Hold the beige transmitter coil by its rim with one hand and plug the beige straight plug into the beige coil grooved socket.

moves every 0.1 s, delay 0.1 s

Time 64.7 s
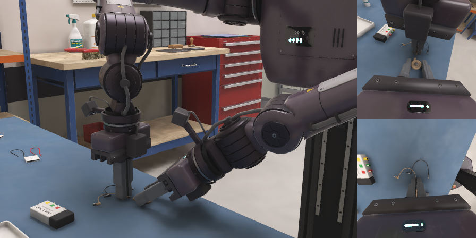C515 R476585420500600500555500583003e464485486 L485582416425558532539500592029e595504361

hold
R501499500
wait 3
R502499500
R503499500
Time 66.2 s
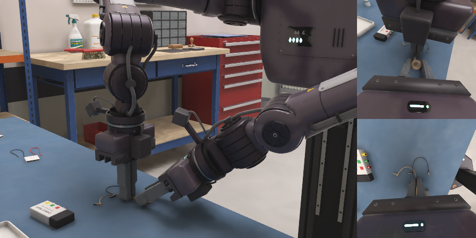C515 R478584418499600500555500583003e465485485 L486583416425558531538500592029e595504361

R503499499
hold
hold
hold
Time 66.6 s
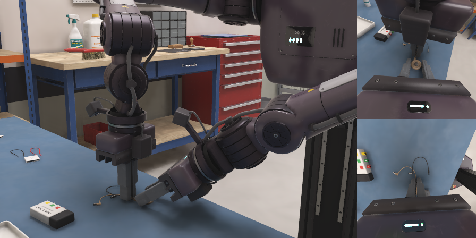C515 R478584418499600500555500583003e465485484 L486583415424558531538500592029e595504361

R504499499
hold
R504499498
R505499498
hold
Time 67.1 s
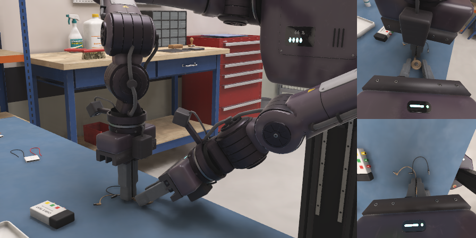C515 R479584418499600500555500583003e465485484 L486583415425558531538500592029e595504361

hold
hold
hold
hold
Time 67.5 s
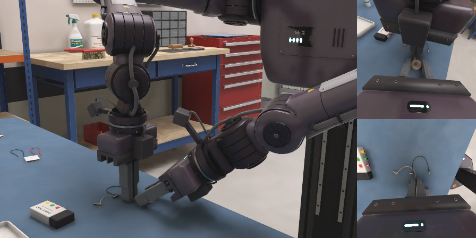C515 R479584418499600500555500583003e465485484 L486583415425558531538500592029e595504361

R503499499
R504499498
hold
hold
R504499499499500499500
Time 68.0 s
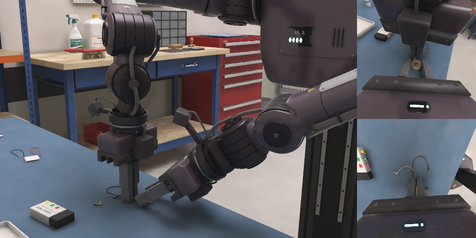C515 R479584418499600501555500583003e465485483 L486583415425558531538500592029e595504361

hold
R502499500
R501499501
R500499502
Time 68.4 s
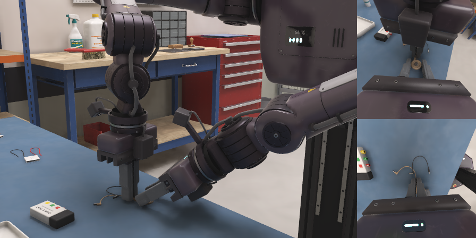C515 R479584418499600500556500583003e465486484 L486583415425558531538500592029e595504361

hold
hold
hold
R501499500500500500510 L501499500500500500511
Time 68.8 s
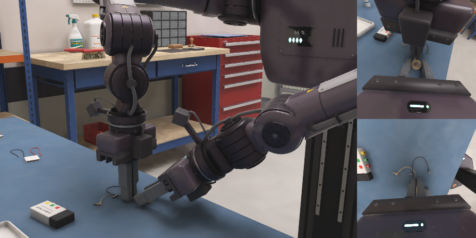C515 R479584418500600500555500583003e465486485 L485583416424557532538500592029e595504361

hold
hold
hold
hold
hold
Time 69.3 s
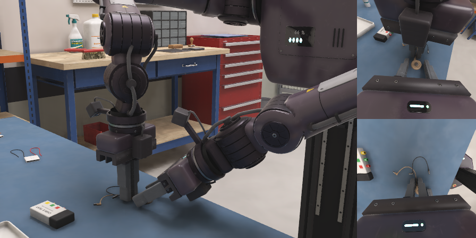C515 R479584418500600500555500583013e465486485 L485582416425558532538500592040e595504361

R501498501
R501494501 L504495499
R501488501500500500540 L507489498500500500540
R499477502500500500540 L512481496
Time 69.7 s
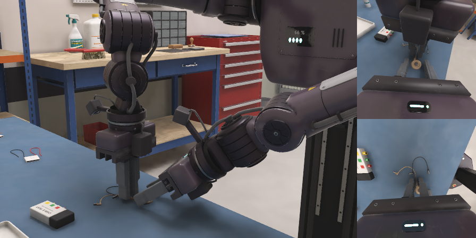C515 R479583418500600500555500583020e465485485 L486581415424558531538500592040e596503361

R496468505500500500533e502482507 L517474494
R493464508e503475511 L518470493
R490466511e504477511 L517471493
R491474509e503485509 L513478495
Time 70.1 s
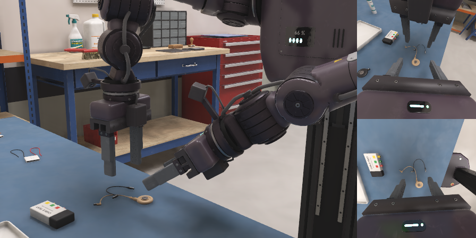C515 R476569421500600499555501583060e465478490 L493570413424557531538500592079e603497358

R494484506e502491505 L508487497
R497493503e502493500
L502498500
R501499500
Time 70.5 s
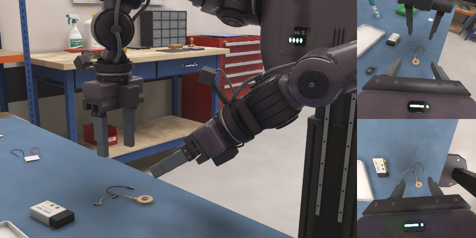C515 R473563423500600500555500583060e466472494 L496565411425558531538500592080e608492357

hold
hold
hold
hold
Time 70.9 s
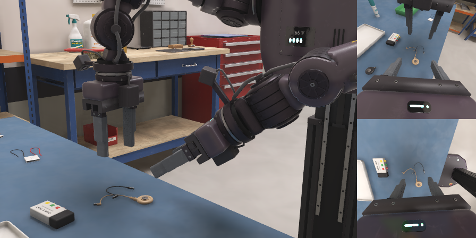C515 R473563423500600500555500583060e466472493 L496565411425558532538500592080e609492357

hold
hold
hold
hold
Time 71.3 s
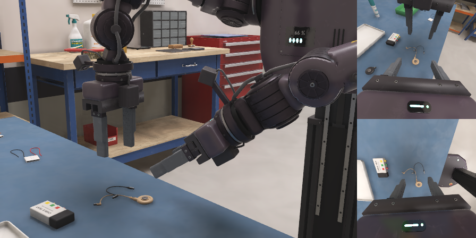C515 R473563423500600500555500583060e466472493 L496565411425558532538500592080e609492357

done
